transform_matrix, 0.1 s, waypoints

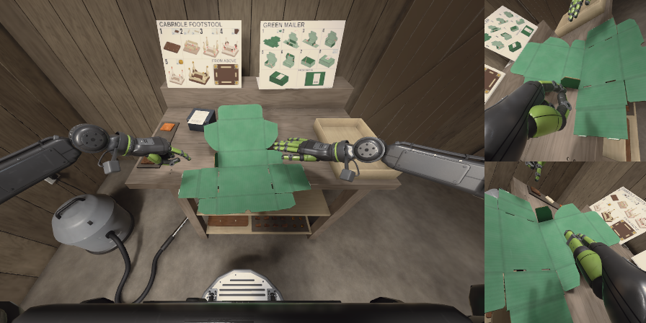R 477 -196 957, 17 23 -96, 54 79 29, 30, tips 56 104 75, 27 144 97, 4 154 102, -18 143 101, -40 123 85. L 461 249 979, 9 -11 -99, -55 82 -15, 0, tips 33 -78 95, 29 -110 121, 5 -40 64, -10 -37 59, -22 -38 54. Base. Head 0 49. Camera 100 1 1410, 66 0 -75, 0 -100 0
right matrix: -0.827 0.536 0.170 0.477 0.562 0.794 0.233 -0.196 -0.010 0.288 -0.958 0.957; gripper: 0.030; thumb: 0.056 0.104 0.075; index: 0.027 0.144 0.097; middle: 0.004 0.154 0.102; ring: -0.018 0.143 0.101; little: -0.040 0.123 0.085
left matrix: -0.829 -0.551 0.095 0.461 -0.559 0.821 -0.113 0.249 -0.015 -0.147 -0.989 0.979; gripper: 0.000; thumb: 0.033 -0.078 0.095; index: 0.029 -0.110 0.121; middle: 0.005 -0.040 0.064; ring: -0.010 -0.037 0.059; little: -0.022 -0.038 0.054
base: 0.000 0.000 0.000
head: -0.001 0.851

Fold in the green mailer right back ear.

right matrix: -0.847 0.515 0.136 0.488 0.532 0.821 0.205 -0.247 -0.006 0.246 -0.969 0.955; index: 0.026 0.143 0.097; ring: -0.017 0.146 0.096; little: -0.040 0.123 0.084
left matrix: -0.830 -0.551 0.092 0.461 -0.558 0.822 -0.113 0.248 -0.014 -0.145 -0.989 0.979; thumb: 0.033 -0.078 0.094; ring: -0.010 -0.037 0.058; little: -0.021 -0.037 0.055
base: 0.000 0.000 0.001
head: 0.004 0.838
